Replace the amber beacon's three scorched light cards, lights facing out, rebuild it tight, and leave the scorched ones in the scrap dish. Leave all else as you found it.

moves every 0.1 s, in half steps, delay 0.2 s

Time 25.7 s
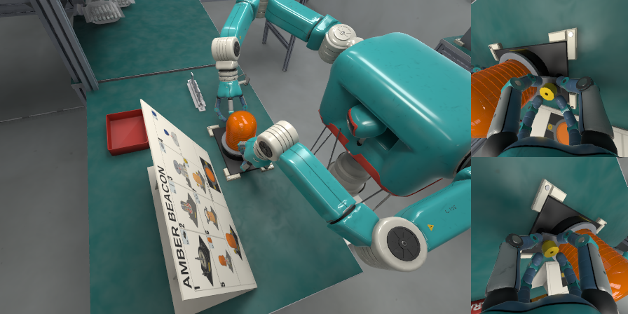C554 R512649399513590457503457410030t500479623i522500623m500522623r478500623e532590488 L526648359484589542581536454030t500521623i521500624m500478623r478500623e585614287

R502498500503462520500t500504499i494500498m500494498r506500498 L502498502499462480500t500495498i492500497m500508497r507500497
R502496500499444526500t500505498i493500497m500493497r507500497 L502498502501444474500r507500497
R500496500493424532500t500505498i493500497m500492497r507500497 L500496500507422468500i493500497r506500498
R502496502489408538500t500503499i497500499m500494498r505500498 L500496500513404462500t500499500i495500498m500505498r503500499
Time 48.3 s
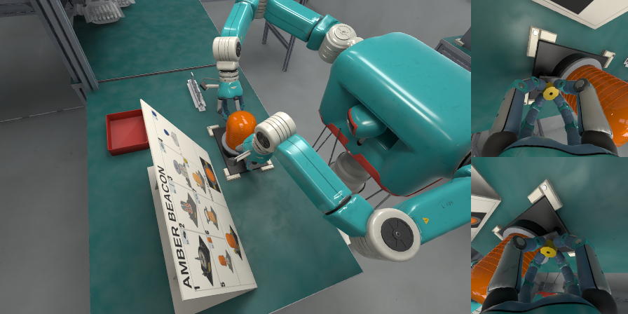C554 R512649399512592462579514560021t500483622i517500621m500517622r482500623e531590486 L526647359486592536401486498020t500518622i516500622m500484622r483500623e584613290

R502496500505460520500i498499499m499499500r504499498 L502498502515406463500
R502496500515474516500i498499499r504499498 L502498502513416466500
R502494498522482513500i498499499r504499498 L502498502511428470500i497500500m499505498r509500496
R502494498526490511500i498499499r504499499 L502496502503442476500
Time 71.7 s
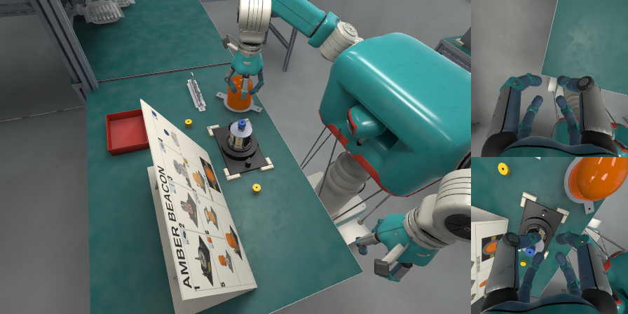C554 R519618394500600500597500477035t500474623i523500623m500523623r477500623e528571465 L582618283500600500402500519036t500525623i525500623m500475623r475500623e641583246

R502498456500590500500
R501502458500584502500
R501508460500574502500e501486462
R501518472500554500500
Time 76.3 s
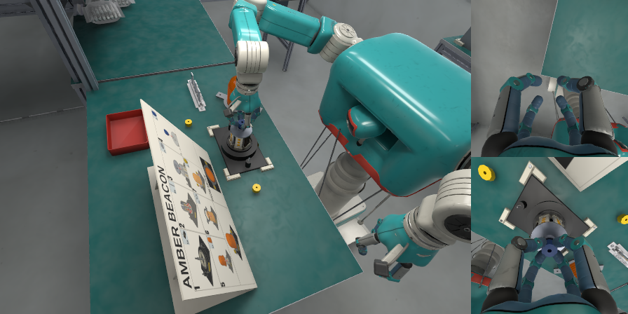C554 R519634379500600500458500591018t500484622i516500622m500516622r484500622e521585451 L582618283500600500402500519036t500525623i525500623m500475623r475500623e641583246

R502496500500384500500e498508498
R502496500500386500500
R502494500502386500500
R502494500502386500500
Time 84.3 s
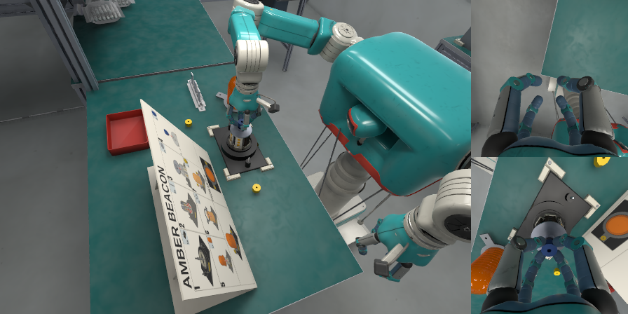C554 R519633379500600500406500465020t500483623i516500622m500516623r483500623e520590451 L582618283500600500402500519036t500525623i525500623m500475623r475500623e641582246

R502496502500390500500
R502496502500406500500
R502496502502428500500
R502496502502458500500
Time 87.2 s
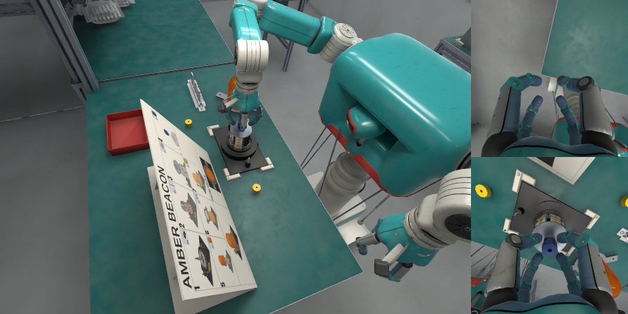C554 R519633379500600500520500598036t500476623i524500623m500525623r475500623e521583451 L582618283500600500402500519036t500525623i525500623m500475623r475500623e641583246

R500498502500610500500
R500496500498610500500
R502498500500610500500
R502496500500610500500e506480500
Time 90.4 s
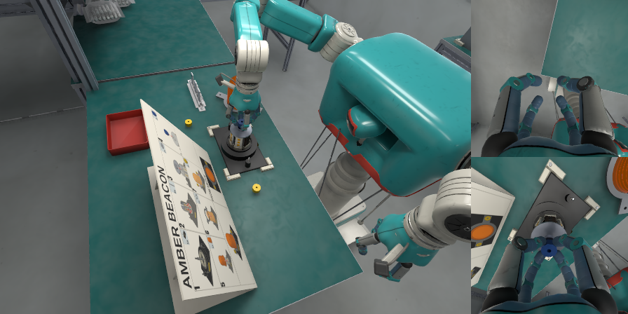C554 R519633379500600500593500536020t500483623i516500623m500517623r482500623e522580452 L582618283500600500402500519036t500525623i525500623m500475623r475500623e641583246

R502496500500386500500i492500496m500494497r505500497
R502496500500388500500i494500497m500495498r504500498
R502496500500386500500i493500497m500494498
R504494500502386500500i492500496m500493497r506500498
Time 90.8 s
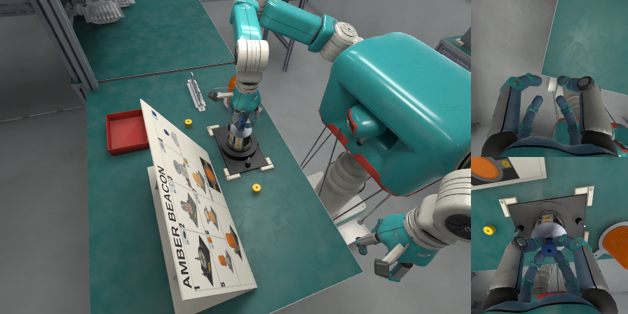C554 R519633379500600500536500593020t500484623i516500623m500517622r482500622e521582452 L582618283500600500402500519036t500525623i525500623m500475623r475500623e641582246

R504496500502386500500t500505498i493500497m500494497r504500498
R502496500500388498500t500506498
R502494502500388498500i492500496m500493497r505500498
R502496502500386500500i493499497m500494498r504500499e498508500
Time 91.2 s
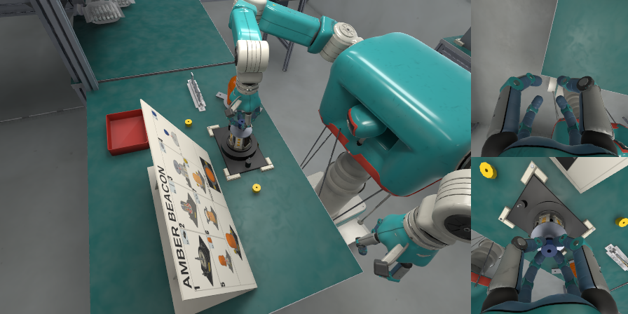C554 R519633379500600500455500589020t500484623i516500623m500517622r482500622e521585451 L582618283500600500402500519036t500525623i525500623m500475623r475500623e641582246

R502496502500386500500
R502496502500388500500
R502496502502388500500m500494497
R502496502502386500500t500506497m500493497r505499498
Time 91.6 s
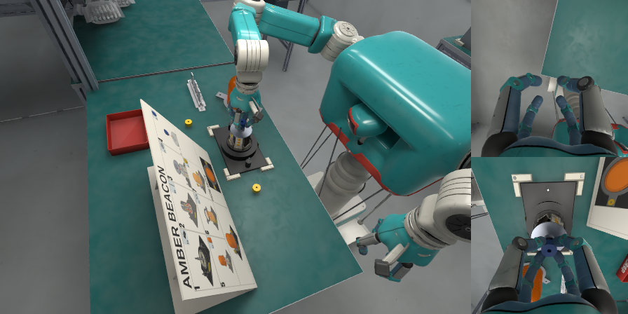C554 R519633379500600500404500527020t500484623i516500623m500517623r482500623e520588451 L582618283500600500402500519036t500525623i525500623m500475623r475500623e641582246

R502496502500386500500m500494497r504499498
R500496502500386500500i493499497
R500496502500388500500i493499497e500504500 Le500500502
R500496502500390500500i493499497r504499498
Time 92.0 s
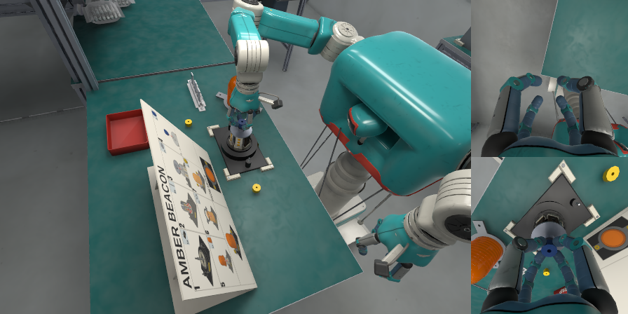C554 R519633379500600500416500446020t500484623i516500623m500517623r482500623e520590450 L582618283500600500402500519036t500525623i525500623m500475623r475500623e641582246

R500496502500406500500t500507497i492499496m500493497r505499498
R500496502500428500500i491499495m500492496r506499497
R500496502500458500500t500508496i490499495m500491496r507499497
hold
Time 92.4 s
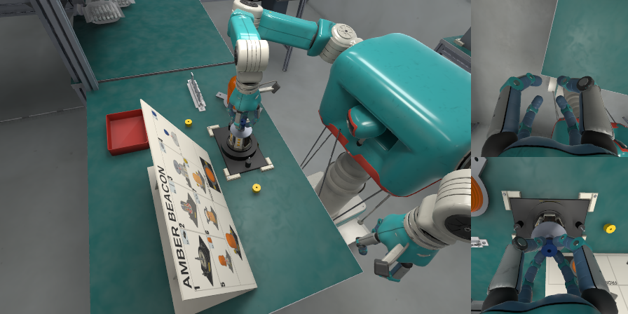C554 R519633379501600500469500405020t500484623i516500623m500517622r482500622e519592450 L582618283500600500402500519036t500525623i525500623m500475623r475500623e641582246

Ri490499496r506499498
Ri490499496r506499498
R500496500500502502500t500506497i493499497m500493497r505500498
R500496500500508502500t500502499i497500499m500498499r502500499
R500496500500514500500t500499500i501500500m500501500r499500500
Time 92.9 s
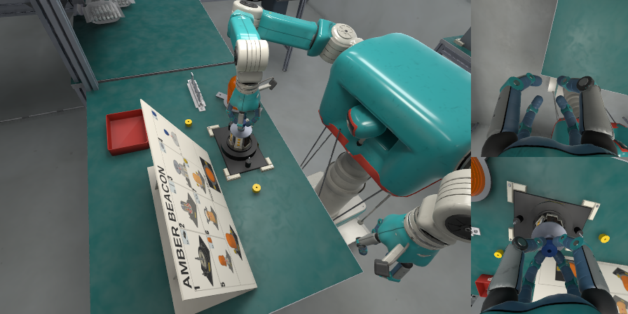C554 R519633379500600500476500403019t500484623i516500623m500517622r483500622e519592450 L582618283500600500402500519036t500525623i525500623m500475623r475500623e641582246

R500496500500524500500t500498500i502500500m500502500r498500500
R500496500500536500500t500497500i503500500m500503500r496500500
R502496500500560500500t500496500i504500500m500505500r495500500
R502496502500584502500t500494500i506500500m500505500r495500500
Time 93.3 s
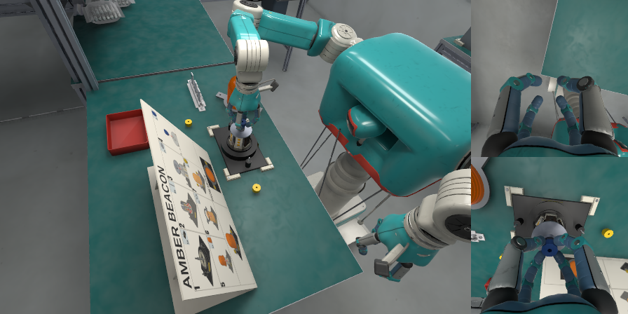C554 R519633379500600500459500409024t500482623i518500623m500519622r481500622e519591450 L582618283500600500402500519036t500525623i525500623m500475623r475500623e641582246

R502498502500600502500e502486504
R502498500498606500500m500503501r498500501 Le498506498
R502496500498610500500
R502498502500610500500
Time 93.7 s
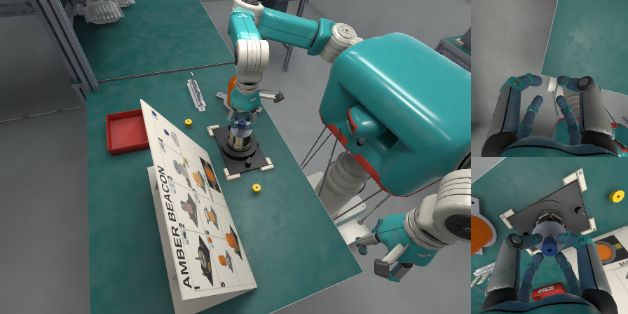C554 R519633379500600500410500456034t500476623i524500623m500523623r476500623e520589451 L582618283500600500402500519036t500525623i525500623m500475623r475500623e641582246

R502496502500610500500
R502496502500610500500
R500498500500610502500
R500498500500610502500e504484502
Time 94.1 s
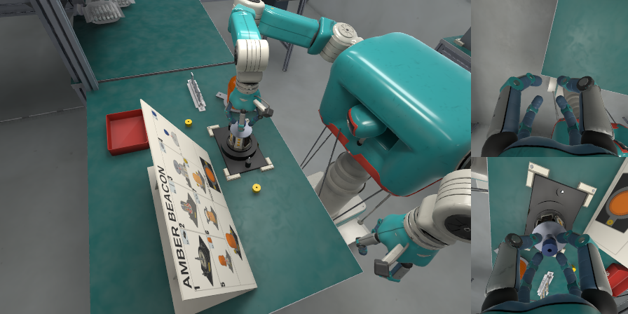C554 R519633379501600500406500535036t500476623i524500623m500524623r476500623e520587451 L582618283500600500402500519036t500525623i525500623m500475623r475500623e641582246

R502496500498610502500
R502496502498610500500
R502496502498610500500
R502498502500610500500
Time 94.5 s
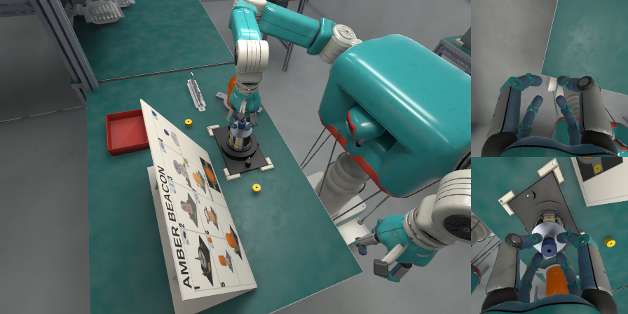C554 R519633379500600500460500592036t500476623i524500623m500525623r476500623e521584451 L582618283500600500402500519036t500525623i525500623m500475623r475500623e641583246

R502498500500610500500
R502496500500610502500
R502496502500610502500
R502498500500610500500e504482500
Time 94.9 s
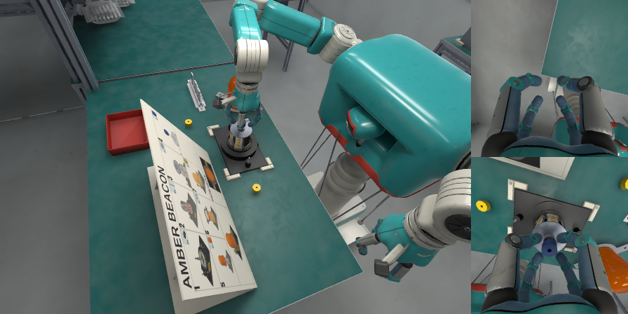C554 R519633379500600500540500592036t500476623i524500623m500525623r476500623e521582451 L582618283500600500402500519036t500525623i525500623m500475623r475500623e641583246

R502498500498610500500
R502496500498610500500
R502498502500610500500
R500496500500610500500
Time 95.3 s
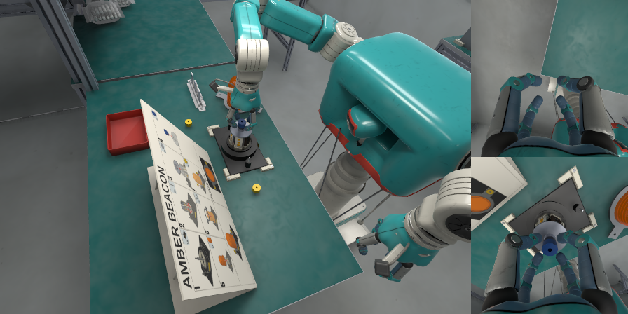C554 R519633379500600500594500535036t500476623i524500623m500525623r476500623e522579452 L582618283500600500402500519036t500525623i525500623m500475623r475500623e641583246

R502498500500610502500
R502498502500610500500
R502496500500610500500e506482498
R500496500500608500500
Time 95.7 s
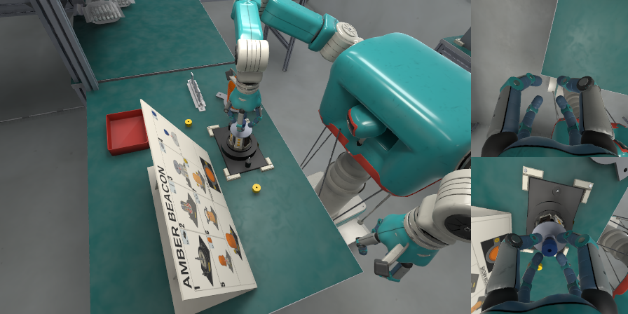C554 R519633379500600500590500456036t500476623i524500623m500525623r476500623e523577451 L582618283500600500402500519036t500525623i525500623m500475623r475500623e641583246

R502496500500592502500
R502498502500572500500
R502498502500540500500
R502496500500514500500
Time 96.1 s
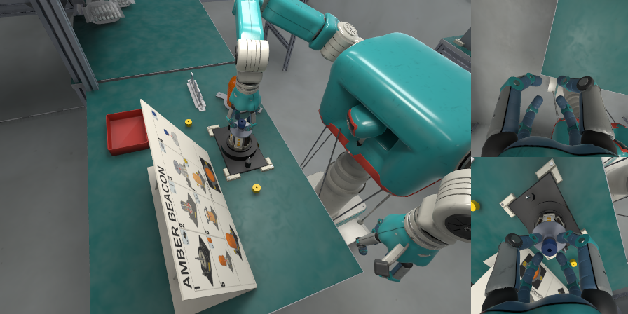C554 R519633379500600500542500409036t500476623i524500623m500525623r476500623e524574451 L582618283500600500402500519036t500525623i525500623m500475623r475500623e641583246

hold
hold
R500498502500494500500t500504500i496500500m500495500r505500500
R500498502500488500500t500505500i495500500m500494500
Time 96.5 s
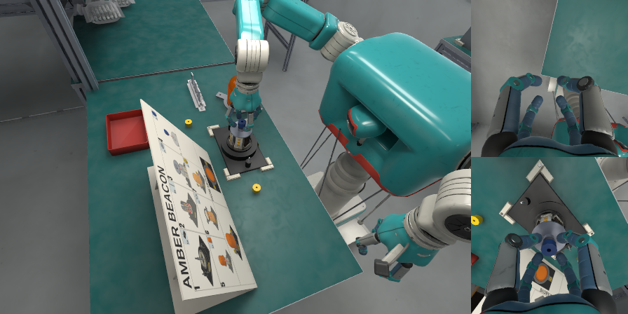C554 R519633379500600500536500407036t500476623i524500623m500525623r476500623e524573451 L582618283500600500402500519036t500525623i525500623m500475623r475500623e641583246

R502498502500480500500t500505500i495500500r506500500
R502496500500472500500t500505500i495500500m500494500r506500500
R502496500500456500500t500502499i497500499m500497499r503500499
R502498500500440500500t500506498i492500497m500491497r508500497
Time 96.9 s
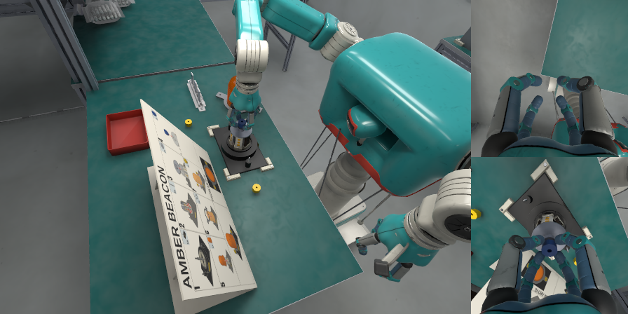C554 R519633379500600500549500413024t500481623i519500623m500519624r481500624e524574451 L582618283500600500402500519036t500525623i525500623m500475623r475500623e641583246

R502498502500416500500t500506497i491500496m500490495r509500495e498506502
R502496502500398500500m500491496r509500496
R502496500500388500500
R502496500500386500500
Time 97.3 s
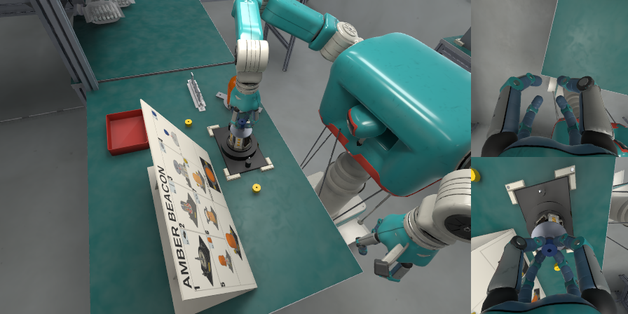C554 R519633379500600500589500455020t500483622i517500622m500517623r483500623e523576451 L582618283500600500402500519036t500525623i525500623m500475623r475500623e641583246

R502496502500388500500t500504499i495500498m500493497r507500497
R502496502500386500500r506500497
R502496500500388500500m500494497
R502496500500388500500t500504498e498508500
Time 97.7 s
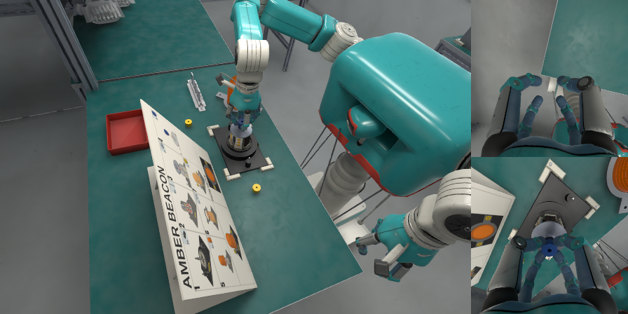C554 R519633379500600500593500536020t500483623i517500623m500517623r483500623e522580452 L582618283500600500402500519036t500525623i525500623m500475623r475500623e641583246

R502496500500386500500
R502496502500386500500
R502496502500386500500
R502496500502386500500
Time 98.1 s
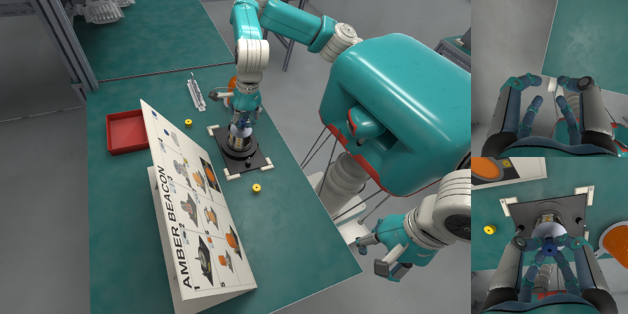C554 R519633379500600500536500593020t500483623i517500623m500517623r483500623e521582452 L582618283500600500402500519036t500525623i525500623m500475623r475500623e641583246

R502496500502388500500
R500496502500386500500e498508500
R502496502500388500500
R502496500500386500500
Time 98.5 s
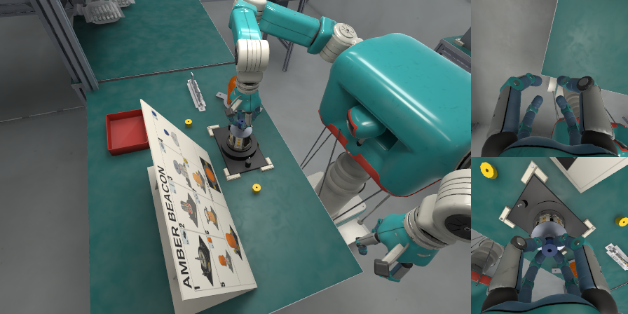C554 R519633379500600500455500589020t500483623i517500623m500517623r483500623e521585451 L582618283500600500402500519036t500525623i525500623m500475623r475500623e641583246

R502496500502386498500
R502496500502388500500
R502496500500386500500
R502496502500386500500e498508500
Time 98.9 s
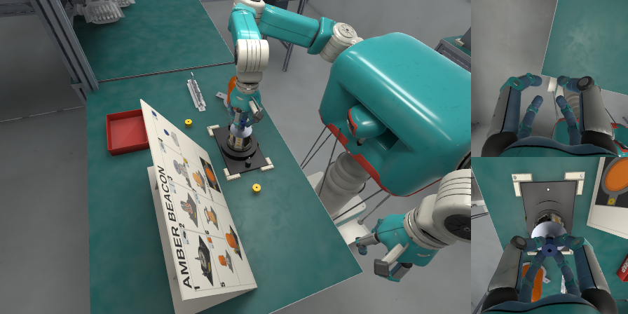C554 R519633379500600500404500526020t500483623i517500623m500517623r483500623e520588451 L582618283500600500402500519036t500525623i525500623m500475623r475500623e641583246

R502496502500388500500
R502496500500386500500
R500496500502388500500
R500496500502390500500
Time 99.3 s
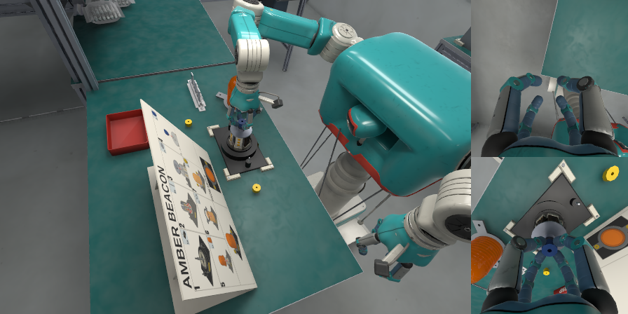C554 R519633379500600500416500446020t500483623i517500623m500517623r483500623e520590451 L582618283500600500402500519036t500525623i525500623m500475623r475500623e641582246

R502496500500406500500e500500498
R502496502500428500500
R502496502500458500500
hold
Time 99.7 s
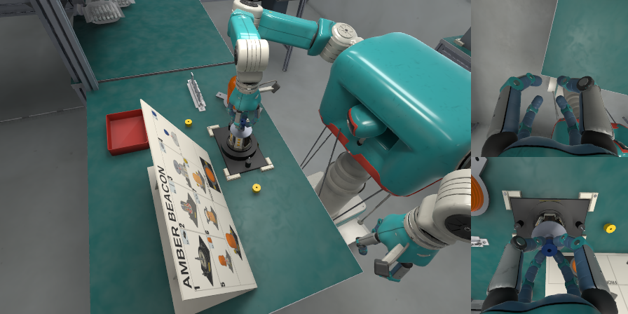C554 R519633379500600500469500405020t500483623i517500623m500517623r483500623e520591450 L582618283500600500402500519036t500525623i525500623m500475623r475500623e641582246

hold
hold
R502496500500506500500t500502499i497500499m500497499r503500499
R502496500500514500500t500499500i499500500m500499500r501500500
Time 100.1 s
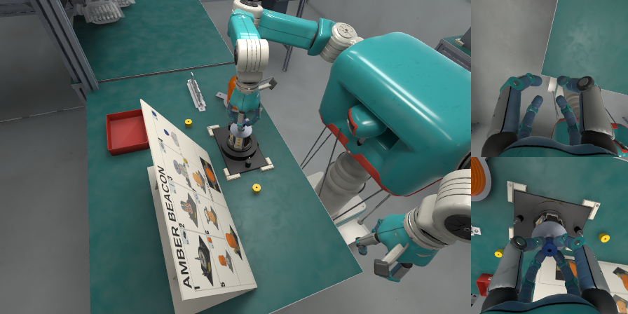C554 R519633379500600500476500403020t500483623i517500623m500517623r483500623e519591450 L582618283500600500402500519036t500525623i525500623m500475623r475500623e641582246

R502496502500524500500t500498500i502500500m500502500r498500500
R502496502500536502500t500497500i503500500m500503500r497500500
R500498502500560502500t500496500i504500500m500504500r496500500
R500498500500584500500t500495500i505500500m500505500r495500500
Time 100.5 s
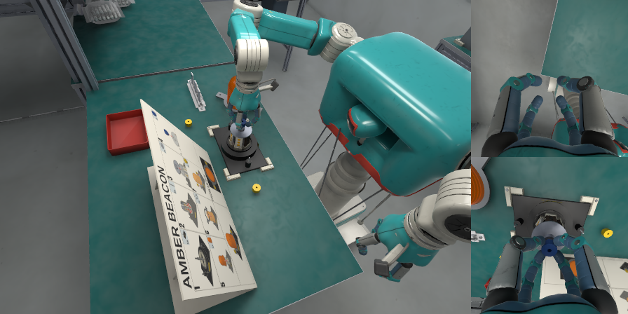C554 R519633379500600500459500409024t500481623i518500623m500519623r482500623e520591450 L582618283500600500402500519036t500525623i525500623m500475623r475500623e641582246

R502498500500600500500i505500500m500505500r495500500
R502496500500610500500t500497500
R502496502498612502500
R502498502498614502500e504486504
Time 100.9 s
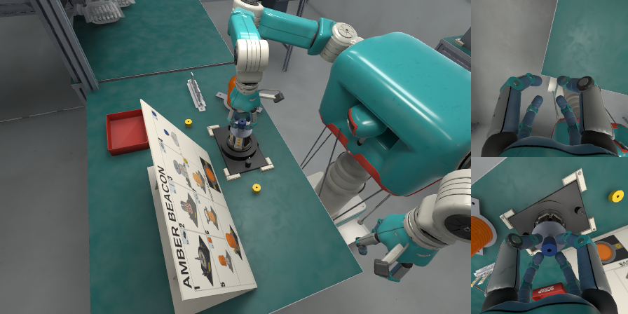C554 R519633379500600500410501456034t500476623i523500623m500524623r476500623e520589450 L582618283500600500402500519036t500525623i525500623m500475623r475500623e641582246

R502498502500614500500
R502496500500616500500
R500496500498614500500
R502496500498614502500
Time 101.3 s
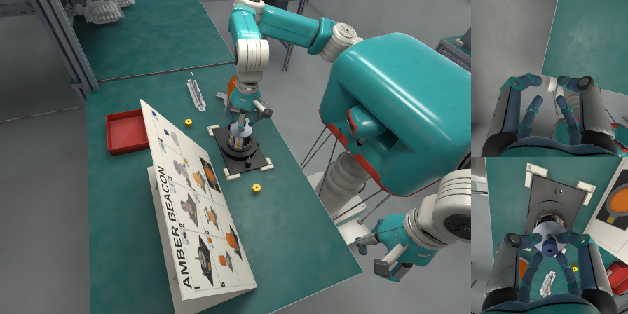C554 R519633379500600501408500539036t500475623i524500623m500524623r476500623e520587451 L582618283500600500402500519036t500525623i525500623m500475623r475500623e641583246

R502498502500614500500
R502498502500614500500e504482502
R500496502500614502500
R502496500500614502500
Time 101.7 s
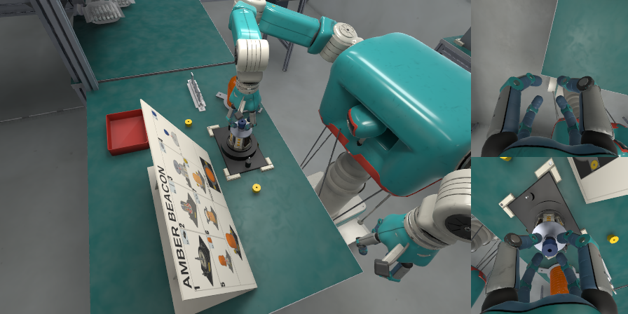C554 R519633379501600500467500595036t500475623i524500623m500524623r475500623e521584451 L582618283500600500402500519036t500525623i525500623m500475623r475500623e641582246

R502498500498616500500
R502496500498616500500
R502496502500614500500
R502498502500614502500
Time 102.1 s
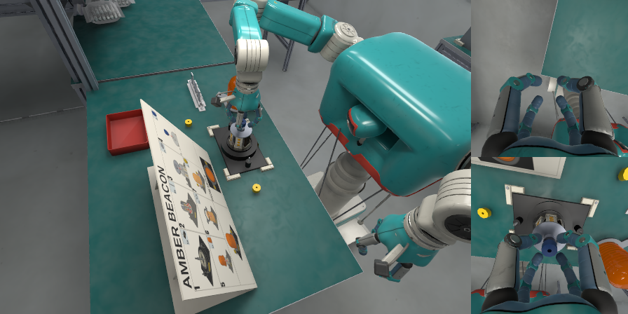C554 R519633379500600500549500587036t500475623i524500623m500524623r475500623e521582451 L582618283500600500402500519036t500525623i525500623m500475623r475500623e641582246

R500498500500614502500e506480500
R502496500500614500500
R502496500500616500500
R502498500500616502500
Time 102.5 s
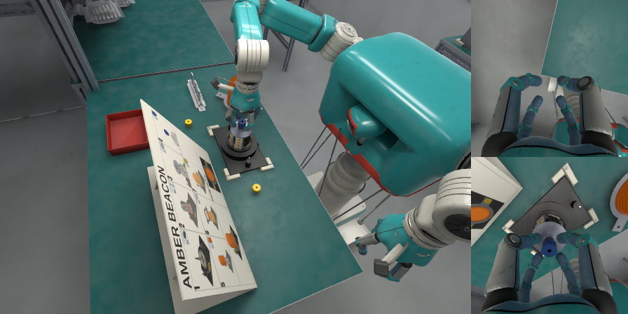C554 R519633379500600500598500521036t500475623i524500623m500524623r475500623e522578451 L582618283500600500402500519036t500525623i525500623m500475623r475500623e641583246

R502498502500614502500
R502496502498610500500
R502496500498594500500
R500498500500572500500
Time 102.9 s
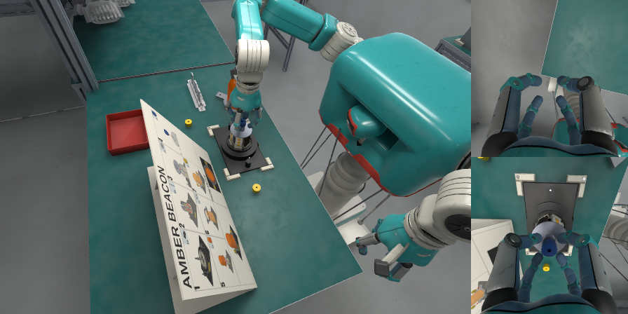C554 R519633379500600500581500441036t500475623i524500623m500524623r475500623e523576451 L582618283500600500402500519036t500525623i525500623m500475623r475500623e641583246

R500498500500540500500
R502498500500514500500
R502496502
hold
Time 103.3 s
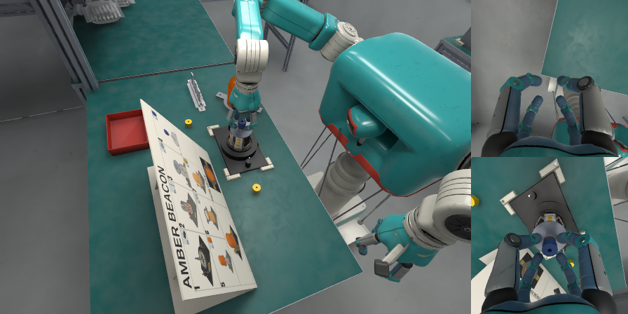C554 R519633379500600500557500418036t500475623i524500623m500524623r475500623e524575451 L582618283500600500402500519036t500525623i525500623m500475623r475500623e641583246

hold
hold
R502498500500494500500t500504500i496500500m500495500r505500500
R502498500500488500500
R502498500500480500500t500504500i496500500
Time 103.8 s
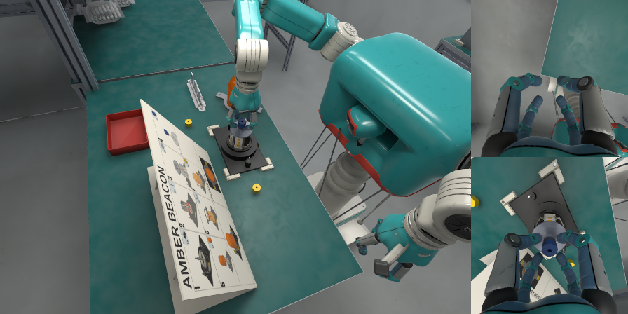C554 R519633379500600500558500419034t500476623i524500623m500524623r476500623e524575451 L582618283500600500402500519036t500525623i525500623m500475623r475500623e641583246

R502496502500472500500t500504500i496500500m500495500r505500500
R502496502500456500500t500504500i496500500m500495500r505500500e500500502
R502498502500440500500t500504500i496500500
R502498500500416500500t500501499i497500498m500497498r503500498
